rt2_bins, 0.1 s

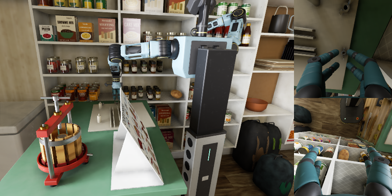R 377 -166 358, 0 0 -100, 0 100 0, 112, tips 19 -66 131, 19 66 131, -19 66 131, -19 -66 131. L 460 445 63, 0 0 -100, 100 0 0, 17, tips 18 17 131, 19 -17 131, -19 -17 131, -19 17 131. Base. Camera -882 658 507, 90 -32 -31, -32 -95 3

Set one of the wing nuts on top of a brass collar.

0 128 128 128 128 128 128 0 128 128 128 128 128 128 128 128 128 128 128 128 128 128 128 128 128 128 215 128 128 128 128 128 128 128 128 128 128 128 128 128 128 128
